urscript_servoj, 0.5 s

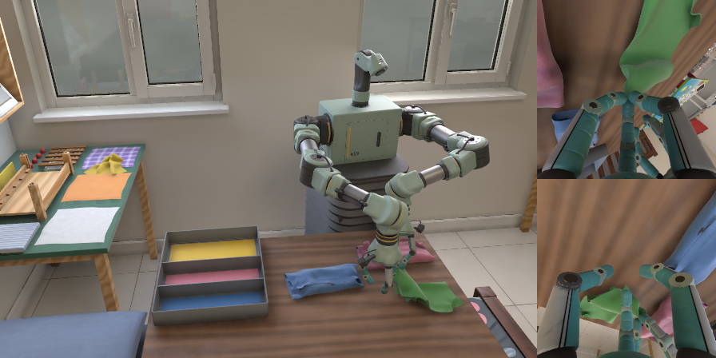R joints 94 17 -99 50 -115 104 8, 653 -172 92, 0 0 -100, -99 13 0, 42, tips 0 -29 147, 25 15 147, -25 15 147. L joints 95 7 -106 96 -142 76 121, 573 -79 79, 51 -20 -84, 67 70 24, 3, tips 0 13 147, 7 -4 147, -8 -1 147. Torso joints 242. Base. Camera 1580 -696 973, -86 18 -47, 22 98 -2
servoj([1.6395, 0.2987, -1.7348, 0.8768, -1.9994, 1.8116, 0.1334]) # right
rq_move(179) # right
set_thumb([0.000, -0.029, 0.147]) # right
set_index([0.025, 0.015, 0.147]) # right
set_middle([-0.025, 0.015, 0.147]) # right
servoj([1.6595, 0.1280, -1.8447, 1.6742, -2.4704, 1.3224, 2.1108]) # left
rq_move(250) # left
set_thumb([0.000, 0.013, 0.147]) # left
set_index([0.007, -0.004, 0.147]) # left
set_middle([-0.008, -0.001, 0.147]) # left
set_torso([0.242])
set_base([0.000, 0.000, 0.0000])

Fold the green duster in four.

servoj([1.6382, 0.3209, -1.7376, 0.8966, -1.9975, 1.8057, 0.1097]) # right
rq_move(180) # right
set_middle([-0.025, 0.014, 0.147]) # right
servoj([1.6457, 0.0377, -1.8813, 1.6286, -2.4970, 1.3698, 2.1251]) # left
rq_move(255) # left
set_thumb([0.000, 0.001, 0.141]) # left
set_index([-0.009, 0.006, 0.137]) # left
set_middle([0.009, 0.006, 0.136]) # left
